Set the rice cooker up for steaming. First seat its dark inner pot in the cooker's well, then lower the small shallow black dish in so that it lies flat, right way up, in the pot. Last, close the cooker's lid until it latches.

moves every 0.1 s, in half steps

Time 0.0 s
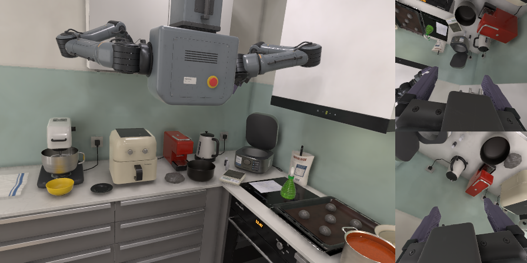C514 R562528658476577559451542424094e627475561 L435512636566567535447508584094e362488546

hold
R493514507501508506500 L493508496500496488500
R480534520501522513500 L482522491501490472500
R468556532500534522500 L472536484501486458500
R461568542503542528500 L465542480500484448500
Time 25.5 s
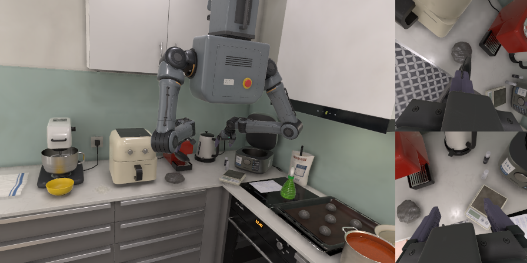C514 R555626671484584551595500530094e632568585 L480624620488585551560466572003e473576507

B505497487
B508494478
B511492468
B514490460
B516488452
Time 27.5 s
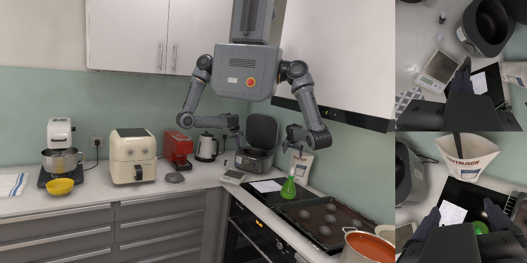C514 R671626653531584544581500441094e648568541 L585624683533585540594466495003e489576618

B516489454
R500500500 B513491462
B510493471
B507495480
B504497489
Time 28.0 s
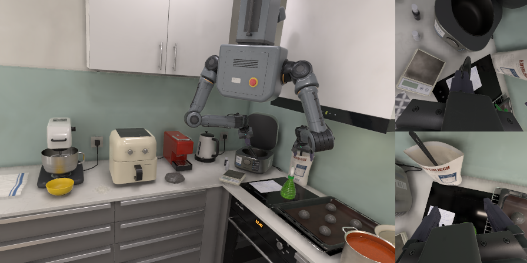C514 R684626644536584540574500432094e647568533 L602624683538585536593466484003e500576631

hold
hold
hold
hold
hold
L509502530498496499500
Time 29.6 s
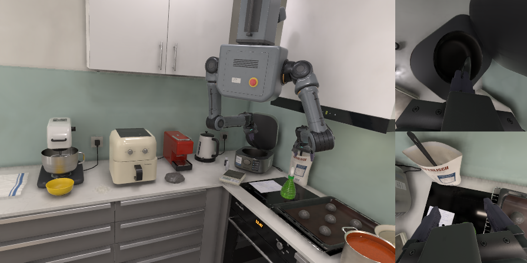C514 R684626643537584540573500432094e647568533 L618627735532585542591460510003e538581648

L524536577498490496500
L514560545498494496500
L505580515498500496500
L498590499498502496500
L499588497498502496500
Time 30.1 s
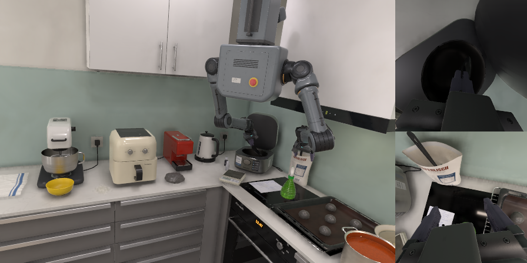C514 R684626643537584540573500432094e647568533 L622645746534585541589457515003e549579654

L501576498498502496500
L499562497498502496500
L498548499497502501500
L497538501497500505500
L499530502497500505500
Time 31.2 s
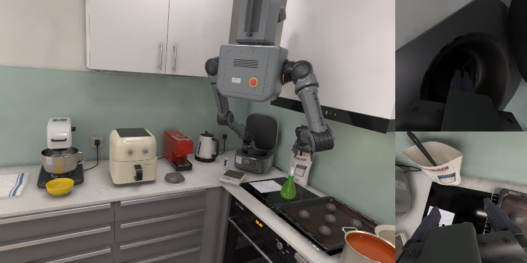C514 R684626644537584540573500432094e647568533 L622664746535586538589457514005e553577661

hold
L498502499
hold
L500500500500500500500
hold
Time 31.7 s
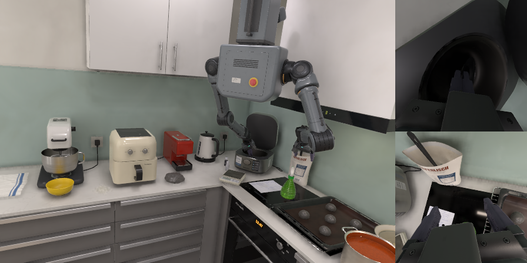C514 R684626643537584540573500432094e647568533 L623663746537585538588455514004e553577661

hold
hold
hold
L497504498500500504530
hold
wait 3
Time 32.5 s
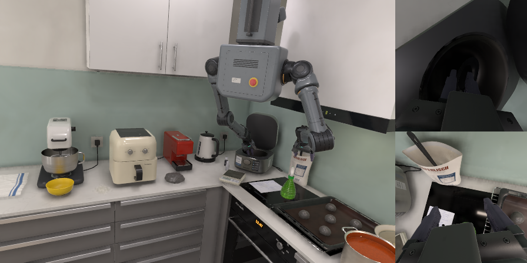C514 R684626643537584540573500432094e647568533 L623664746537585538589456514028e553577661

hold
L498498499
L495484497498500506500
L493466496497498508500
L495444497
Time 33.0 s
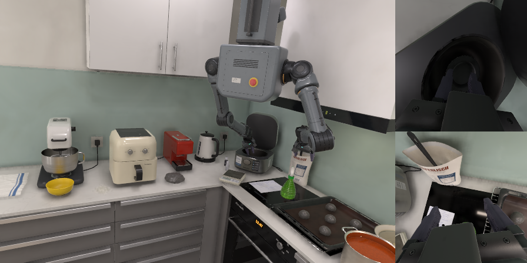C514 R684626643537584540573500432094e647568533 L622660746533587537590459515034e552577659

L496434495
L498440496
L498456496
L498476499
hold
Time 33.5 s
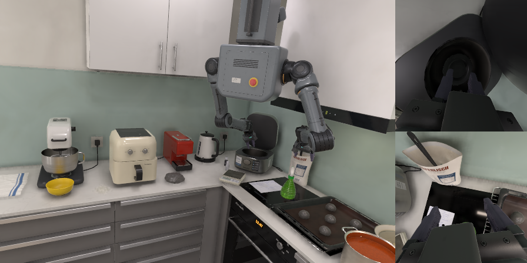C514 R684626643537584540573500432094e647568533 L621646744533587537590459515034e549579654

hold
L503470499503502502466
L504438498508502505500
L504414498511502509500
L504402498511500509500
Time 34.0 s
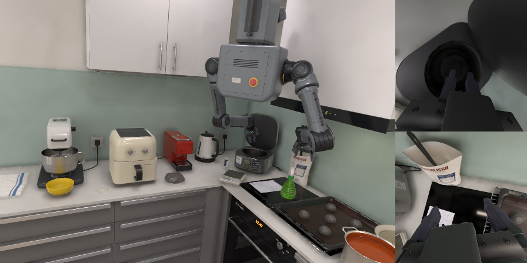C514 R684626643537584540573500432094e647568533 L622631744529586542592463512016e546579654

L505396496512500510500
L506396494512502510500e461496565
L507394497513502509500e461488587
L506394499513502509500e466474609
L507396497512502510500
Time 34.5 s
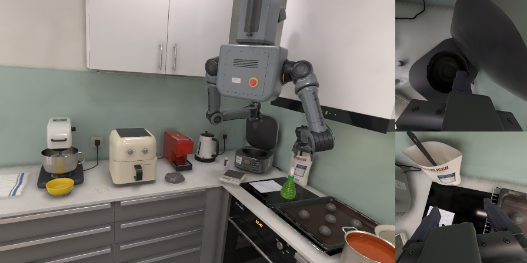C514 R684626643537584540573500432094e647568533 L624602742523582552595470506000e536577673

L507396500512500510500
L510396511512500508500
L515400524511498505500
L528412542506496502500
L539426561503496499500
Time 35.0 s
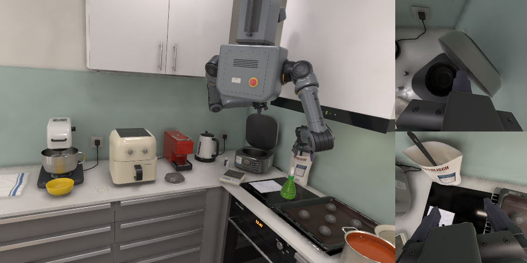C514 R684626643537584540573500432094e647568533 L629576749518578560596474505000e537561701

L550450575500498500500
L553470581496498502500
L551488580492498502500
L547504575492498502500
L537532557489500502500
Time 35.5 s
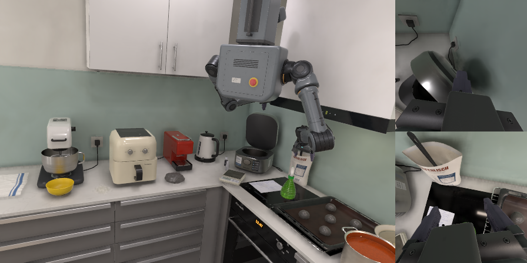C514 R684626643537584540573500432094e647568533 L642572769516582555597476509000e561556697

L526554541488500504500
L518560528488500504500
L513548520492502502500
L506528509
L501510503500500500500
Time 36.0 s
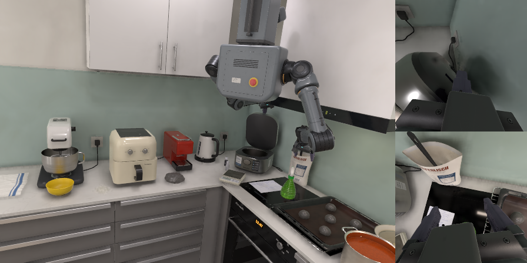C514 R684626643537584540573500432094e647568533 L646583775514587548597479510000e571553693

hold
hold
L486506477
L471512456
L464516449499502502500
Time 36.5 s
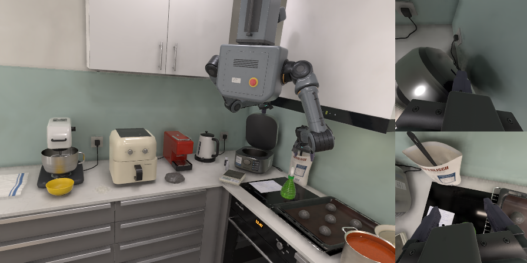C514 R684626643537584540573500432094e647568533 L642585769514587548597479509000e567557692

L462518447
L456526436497502501500
L449534424497504501500
L447544423497506501500
L449550424
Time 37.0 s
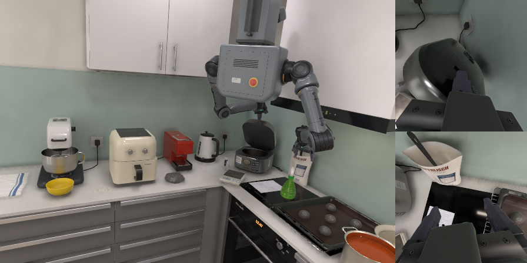C514 R684626643537584540573500432094e647568533 L630593750516587546598479506000e549568687

L451558428498504503500
L453566432498506503500
L457572437497506501500
L459578441497504501500
L464584449497504501500
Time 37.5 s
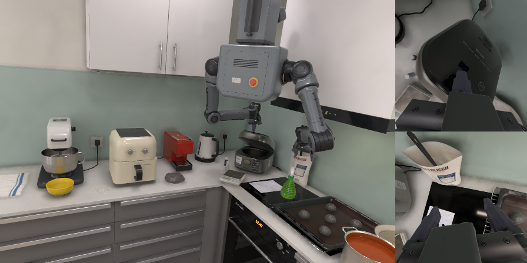C514 R684626643537584540573500432094e647568533 L619610734517588544598480502000e532577675

L471586456499504502500
L478580464499504502500
L483568475497504501500
L487560482497504501500
L491550487
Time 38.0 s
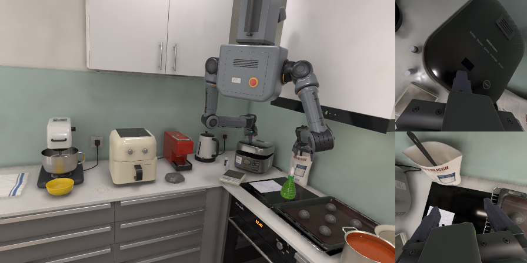C514 R684626643537584540573500432094e647568533 L613632724518589541598481498000e528581657

L495538492500502500500
L498528496500502500500
L498522499
L498518499
L498518499
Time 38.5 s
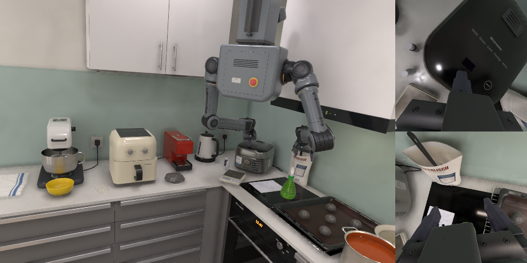C514 R684626644537584540573500432094e647568533 L612638724519589542598480497000e529582653

L499520497
L499522497
hold
hold
L496496495
L491466487502500501540
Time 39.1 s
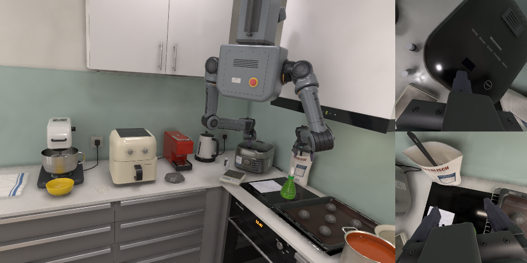C514 R684626644537584540573500432094e647568533 L612638724519589542598480497000e528582653

L483434478504500498540
L478420467504500498540
L470430450504500498540
L464444441504500498540
L467462448503500499540e455462611
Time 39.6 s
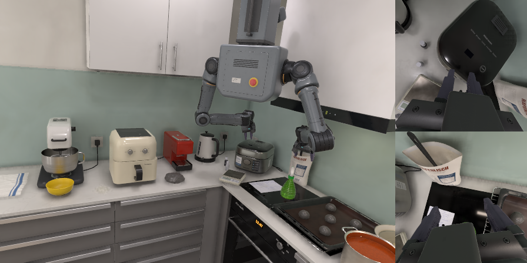C514 R684626643537584540573500432094e647568533 L605620712521587545598479496036e514578667

L474476462502500501540e475456610
L484488480500500500540e491468566
L493496493499500502529
hold
L502500501500500500500
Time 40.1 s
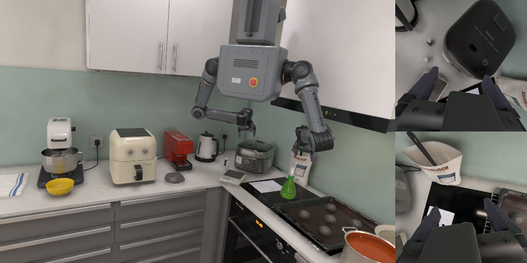C514 R684626643537584540573500432094e647568533 L601616707520587546598479496094e510572683

hold
hold
hold
hold
hold
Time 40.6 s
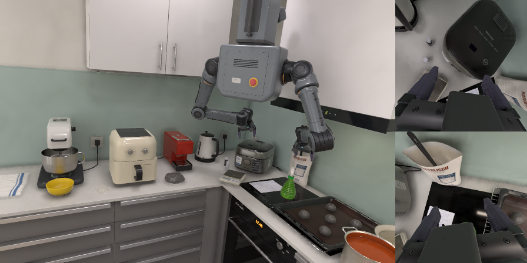C514 R684626643537584540573500432094e647568533 L602617707520587546598479496094e510572682

hold
hold
hold
hold
hold
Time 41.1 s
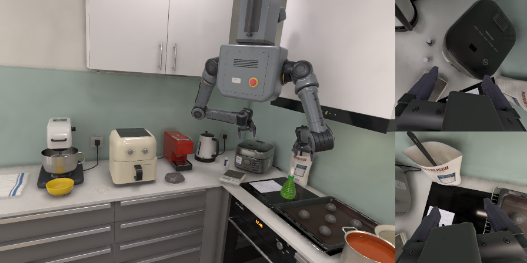C514 R684626643537584540573500432094e647568533 L602617707520587546598479496094e510572682

done
